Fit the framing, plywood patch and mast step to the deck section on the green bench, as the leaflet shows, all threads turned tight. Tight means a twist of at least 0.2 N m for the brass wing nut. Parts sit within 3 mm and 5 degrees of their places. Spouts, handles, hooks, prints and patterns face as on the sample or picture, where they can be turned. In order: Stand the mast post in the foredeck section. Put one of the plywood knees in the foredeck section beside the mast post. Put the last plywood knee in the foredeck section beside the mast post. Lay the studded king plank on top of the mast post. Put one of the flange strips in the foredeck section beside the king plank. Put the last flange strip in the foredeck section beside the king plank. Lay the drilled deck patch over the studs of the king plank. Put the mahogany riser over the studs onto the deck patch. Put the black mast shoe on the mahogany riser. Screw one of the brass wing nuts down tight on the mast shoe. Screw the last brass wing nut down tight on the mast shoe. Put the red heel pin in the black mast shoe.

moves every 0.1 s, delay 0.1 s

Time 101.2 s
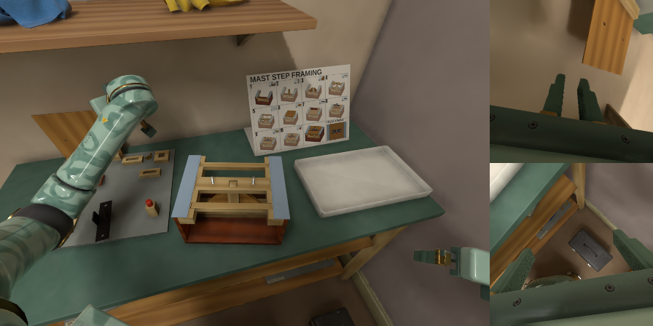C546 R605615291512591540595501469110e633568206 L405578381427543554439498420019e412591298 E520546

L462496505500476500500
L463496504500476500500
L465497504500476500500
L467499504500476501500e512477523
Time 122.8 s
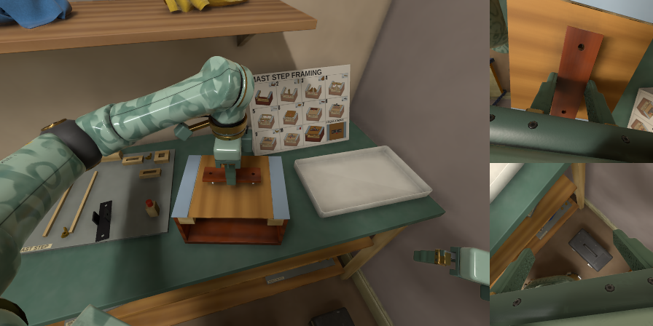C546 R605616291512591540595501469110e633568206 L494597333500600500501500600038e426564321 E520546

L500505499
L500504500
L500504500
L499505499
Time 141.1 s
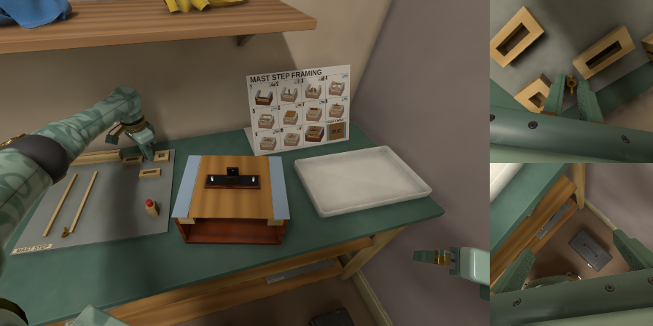C546 R605616291512591540595501469110e633568206 L416635386500600500423500564019e412567315 E520546

hold
L500499499500500500481
hold
hold
hold
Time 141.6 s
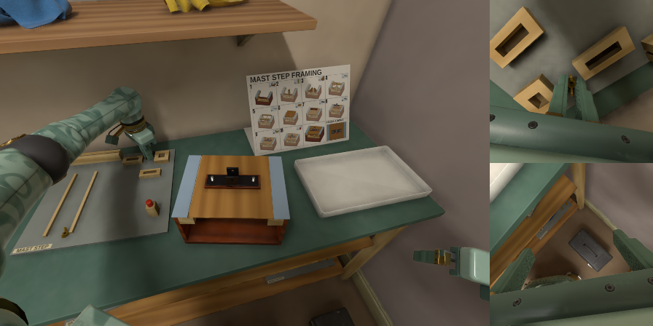C546 R605616291512591540595501469110e633568206 L417635386500600500423500564011e411567315 E520546

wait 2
L501497499
L502493498
L504486493
L508481487501499500500
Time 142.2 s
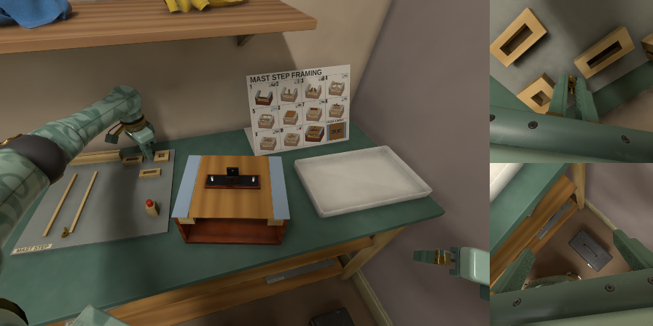C546 R605616291512591540595501469110e633568206 L418632384500600500423500564011e408566313 E520546

L514476479
L519473471500499500500
L524473465500499500500
L527475460500499499500
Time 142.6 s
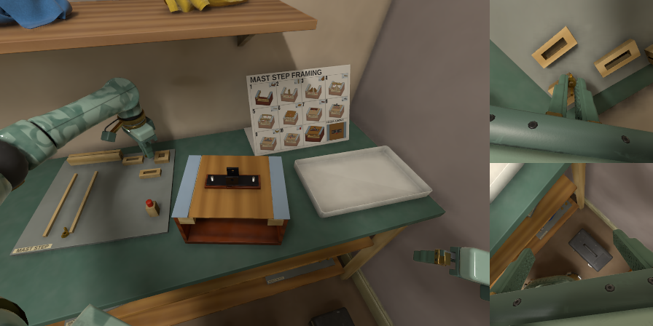C546 R605616291512591540595501469110e633568206 L425621373498600502422498563011e396562306 E520546

L529476459500499499500
L529477459
L531477460500499500500
L532477461
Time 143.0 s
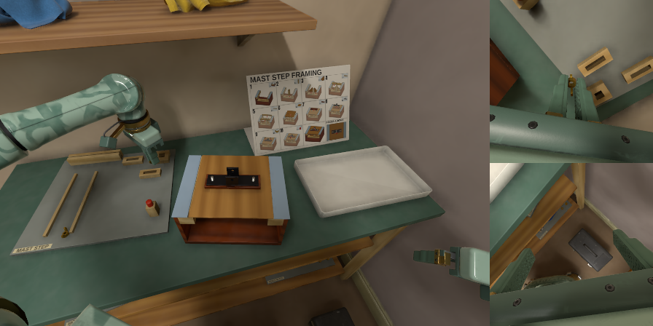C546 R605616291512591540595501469110e633568206 L440610354498600504421496562011e389557301 E520546

L533476462500499499500
L535477463499499499500
L537477466
L540478468499499500500
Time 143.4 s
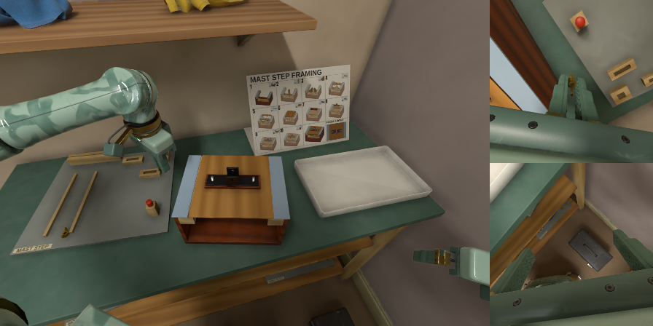C546 R605616291512591540595501469110e633568206 L455600339499600504421497561011e391554303 E520546

L542478470
L544479472499499499500
L546482474498499499500
L548484476498499499500
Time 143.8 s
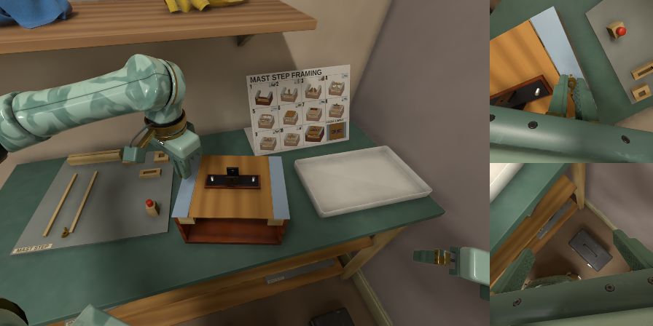C546 R605616291512591540595501469110e633568206 L471593329499600503420497560011e402551314 E520546

L550487478499499499500
L550491479499499499500
L551495480499499499500
L552498481499499499500e552498515
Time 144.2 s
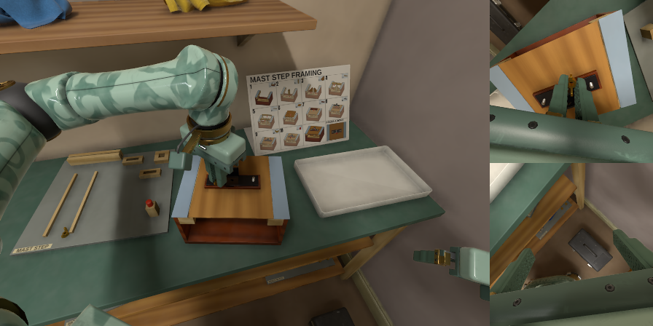C546 R605616291512591540595501469110e633568206 L493589321499600502419498558011e422546324 E520546

L552501482499499499500e553502510
L552502483499499499500e553502506
L552503484e553502502
L551505484500499498500e551503498
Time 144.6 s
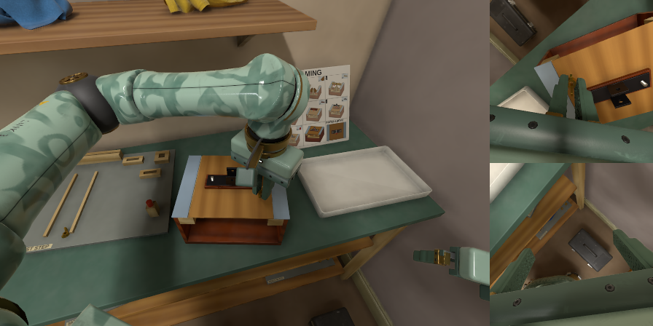C546 R605616291512591540595501469110e633568206 L518590313499600500418499557011e446546327 E520546

L545505486500498498500e543504496
L538504488e537504494
L528503492499499499500e527504494
L518502495
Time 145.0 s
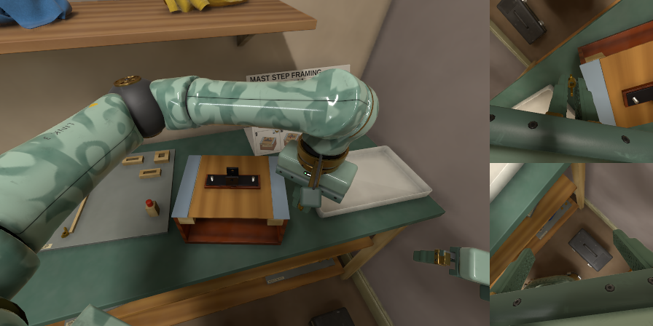C546 R605616291512591540595501469110e633568206 L532592309499600500417499555011e462547325 E520546

L508501498
L502500499
hold
hold
B499501501
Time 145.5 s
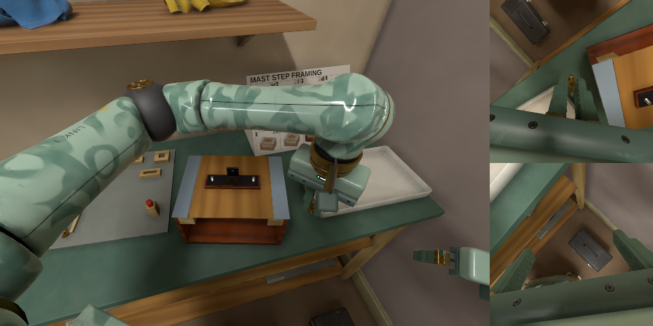C546 R605616291512591540595501469110e633568206 L534592308500600499417500555011e464548325 E520546

B494506507
B485514517
B478520524
B478521524
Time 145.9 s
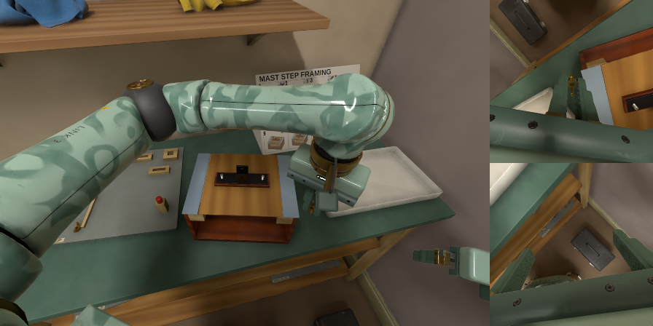C546 R605616291512591540595501469110e635568205 L534592308500600500417500555011e468548326 E520546

B485514517
hold
hold
hold
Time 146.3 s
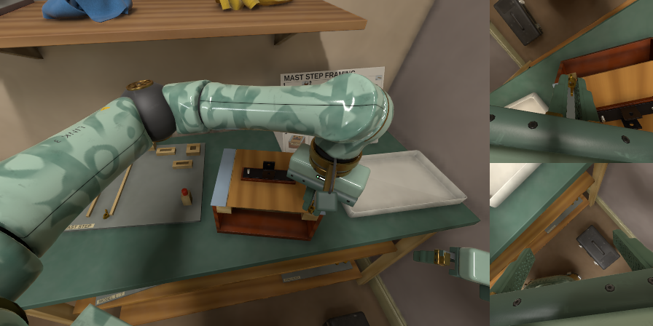C546 R605616291512591540595501469110e633568206 L534592308500600499417500555011e464548325 E520546

hold
hold
hold
hold
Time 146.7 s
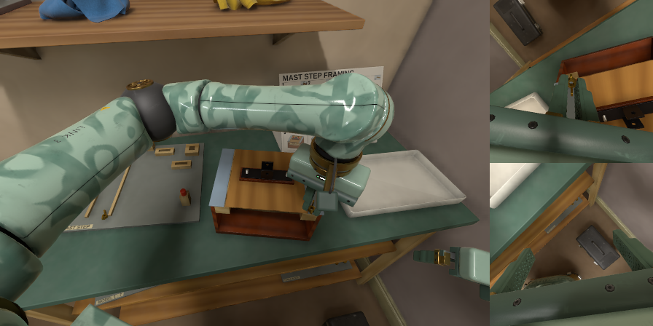C546 R605616291512591540595501469110e633568206 L534592308500600500417500555011e464548325 E520546

L498500505
L496499512
L495499522
L494500530
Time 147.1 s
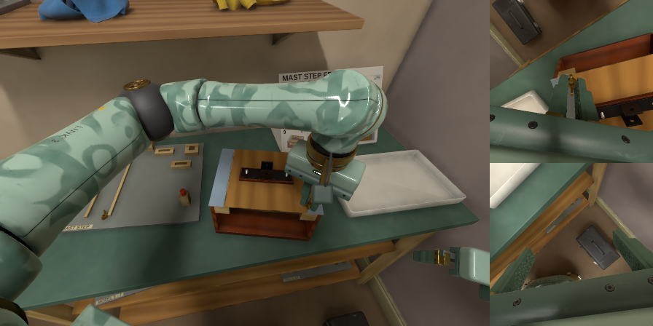C546 R605616291512591540595501469110e633568206 L533592315500600499417500555011e462548326 E520546

L491501538
L489502543501500501500e490508501
L490504540
L492505533
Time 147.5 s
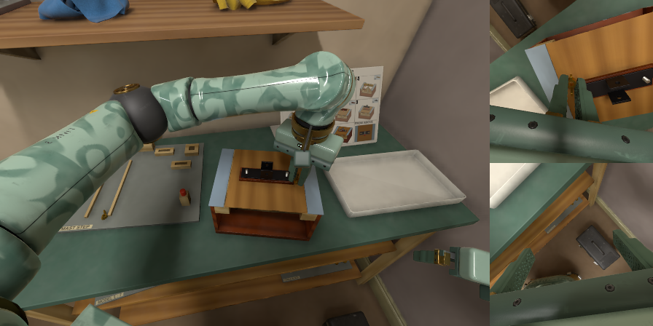C546 R605616291512591540595501469110e633568206 L529593331499600499417500555011e458551326 E520546

L495504523
L496503514
L498502506
hold
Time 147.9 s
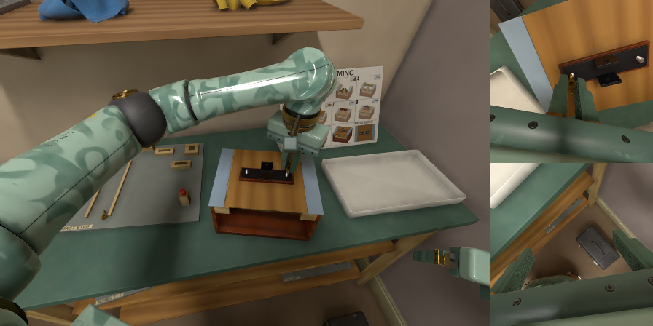C546 R605616291512591540595501469110e633568206 L527595338499600500417500555011e457552326 E520546

hold
hold
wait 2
L500502499
L500504499
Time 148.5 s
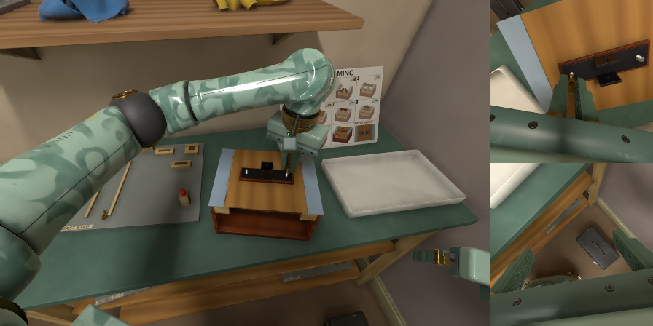C546 R605616291512591540595501469110e633568206 L527595338499600500417500555011e457553326 E520546

L499505500
L499505500
L500504500
L500504499
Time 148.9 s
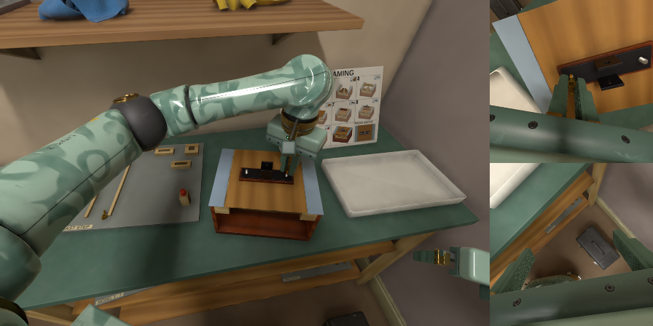C546 R605616291512591540595501469110e633568206 L527598338499600500417500555011e457554326 E520546

L500504499
L500505500
L500505500
L500504499
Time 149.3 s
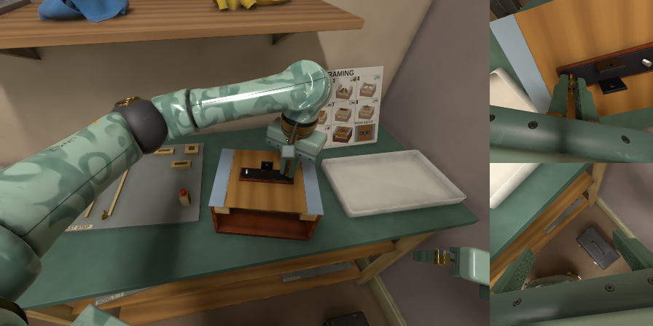C546 R605616291512591540595501469110e633568206 L527599338499600500417499555011e457555325 E520546

L500499500
hold
hold
hold
hold
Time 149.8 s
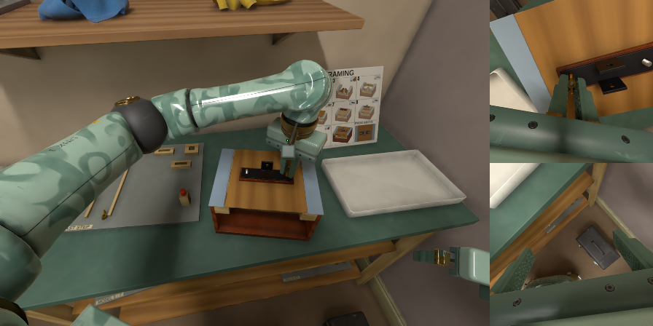C546 R605616291512591540595501469110e633568206 L527599338499600500417499555011e457555325 E520546

hold
L500500499500522500500
L500501499500543500500
L499502499499551500500e503517495
L499502499499552500500
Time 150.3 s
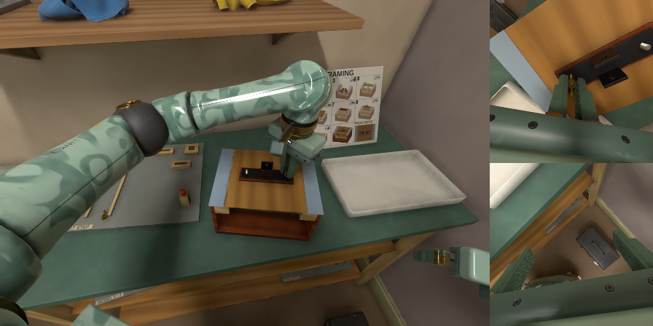C546 R605616291512591540595501469110e633568206 L527599338499600500445500584011e458559324 E520546

L499503499500553500500
L499503499500553500500e506517494
L499503500499553501500
L499503500499552501500e503506498
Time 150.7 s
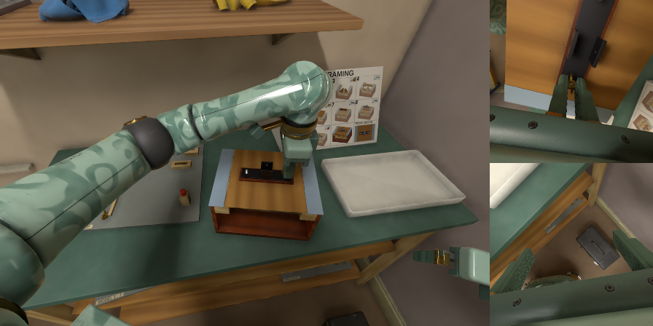C546 R605616291512591540595501469110e633568206 L527599338500600500521500598011e460565322 E520546

L499503500500552500500e500501500
L499503500500553500500e499501500
L499503500500553500500e500502499
L499503500500552500500e500502500
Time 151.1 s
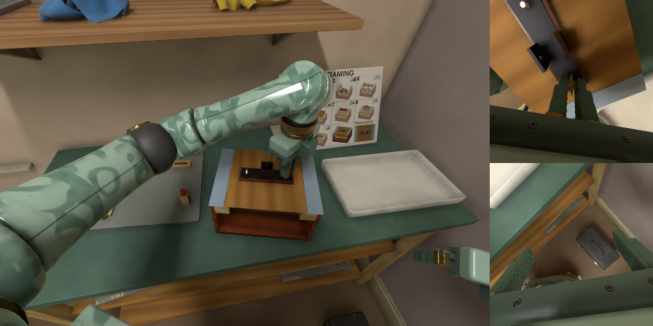C546 R605616291512591540595501469110e633568206 L527599338500600500584500554011e460565322 E520546

L499503500500552500500e500500500
L500503500500553500500
L500503500500553500500e501503499
L500503500500552500500e500500501
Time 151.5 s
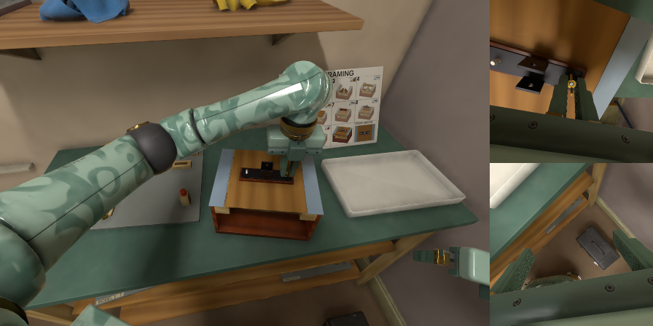C546 R605616291512591540595501469110e633568206 L527600338500600500598500479011e460566322 E520546

L500503500500552500500e499499501
L500503500500552500500
L500503500500553500500e501503499
L500503500500553500500e500500500
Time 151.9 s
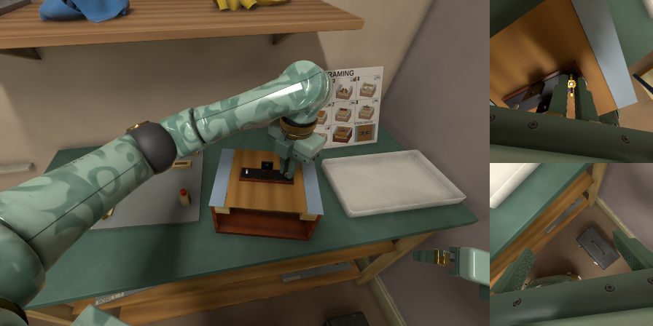C546 R605616291512591540595501469110e633568206 L527599338500600499555500416011e460565322 E520546

L500502500500552500500
L500502500500552500500
L500501499500553500500
L500501499500549500500
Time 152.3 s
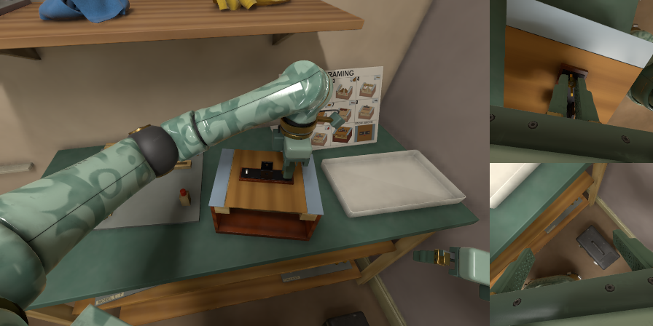C546 R605616291512591540595501469110e633568206 L527599338500600500470499405011e461568321 E520546

L500501499500531500500
hold
hold
hold
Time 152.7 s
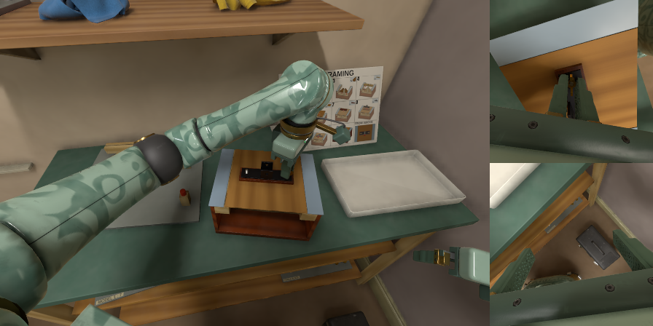C546 R605616291512591540595501469110e633568206 L527599338500600500445500417011e462570320 E520546

L500500499500500500525
hold
hold
hold
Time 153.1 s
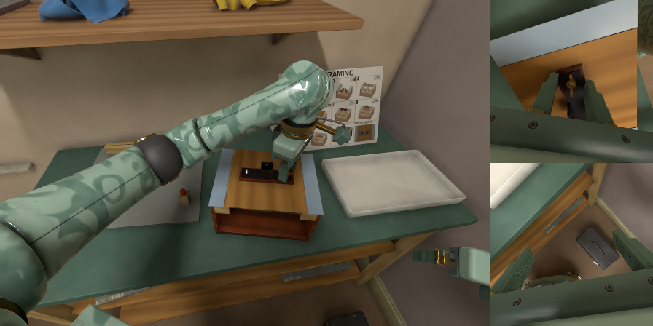C546 R605616291512591540595501469110e633568206 L527600338500600500445500417036e462570320 E520546

L499500500500487500500
L500500500500465500500
L500499500500450500500
L500499500500445500500
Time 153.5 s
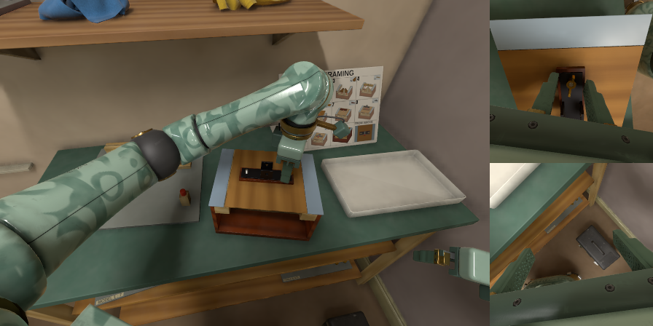C546 R605616291512591540595501469110e633568206 L527600338499600499496499400036e460566322 E520546

L500499500500444500500e495487506
L500499500500444500500
L500500500500444500500
L499499500501444500500
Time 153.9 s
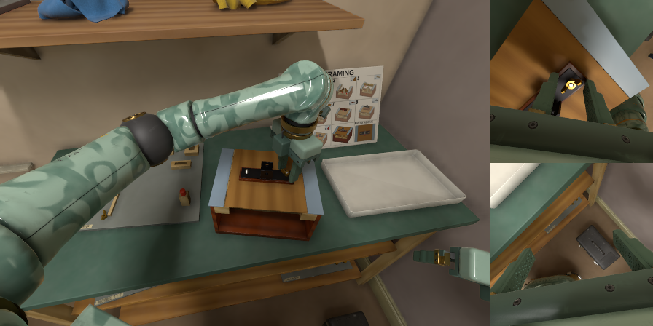C546 R605616291512591540595501469110e633568206 L527600338499600499572500431036e458560324 E520546

L499499499500445500500
L500499499500445499500
L500499500500444500500
L500499500500444500500
